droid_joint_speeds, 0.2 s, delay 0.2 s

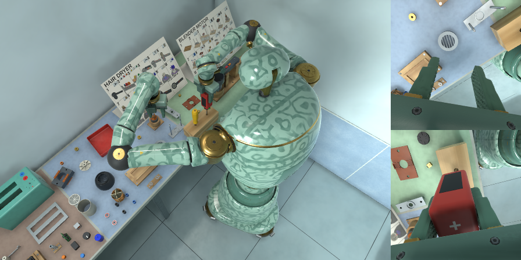R joints 106 7 -87 109 -118 111 -31, 351 39 1015, -1 0 -100, -99 -14 1, 42. L joints 109 64 -85 123 144 -123 62, 401 280 1047, 0 0 -100, -66 -75 0, 46. Torso joints 296. Base. Camera -239 529 2029, 41 -29 -86, -63 -78 -4

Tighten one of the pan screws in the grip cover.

[0.41, 0.18, 0.19, -0.17, 0.30, 0.28, -0.41, 0.71, 0.00, 0.00, 0.00, 0.01, 0.00, 0.00, 0.01, 0.58, 0.001, 0.000, 0.000, 0.00]
